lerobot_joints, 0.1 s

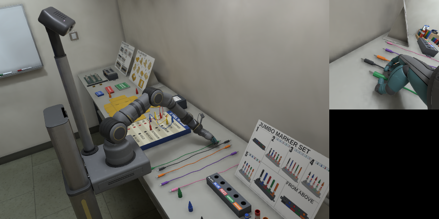R joints -18 68 0 75 107 -48 -4, 617 43 13, 54 0 -84, 1 -100 0, 13, tips 14 22 90, 14 57 92, 5 37 63. Torso joints 585. Base. Camera -114 -1189 981, 31 84 -45, 90 -41 -14
{"j1.pos": -18.0, "j2.pos": 68.1, "j3.pos": 0.5, "j4.pos": 75.1, "j5.pos": 107.0, "j6.pos": -47.9, "j7.pos": -3.5, "grip.pos": 16, "thumb_x.pos": 13.9, "thumb_y.pos": 21.5, "thumb_z.pos": 90.4, "index_x.pos": 14.3, "index_y.pos": 57.1, "index_z.pos": 91.6, "middle_x.pos": 5.5, "middle_y.pos": 37.0, "middle_z.pos": 62.6, "t1.pos": 585.5, "forward.pos": 0.0, "left.pos": 0.0, "turn_left.pos": 0.0}

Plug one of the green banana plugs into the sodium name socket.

{"j1.pos": -17.9, "j2.pos": 71.2, "j3.pos": 0.5, "j4.pos": 72.0, "j5.pos": 106.7, "j6.pos": -47.7, "j7.pos": -3.5, "grip.pos": 17, "thumb_x.pos": 14.0, "thumb_y.pos": 21.6, "thumb_z.pos": 90.4, "index_x.pos": 14.3, "index_y.pos": 57.0, "index_z.pos": 91.6, "middle_x.pos": 4.7, "middle_y.pos": 37.2, "middle_z.pos": 62.1, "t1.pos": 585.5, "forward.pos": 0.0, "left.pos": 0.0, "turn_left.pos": 0.0}
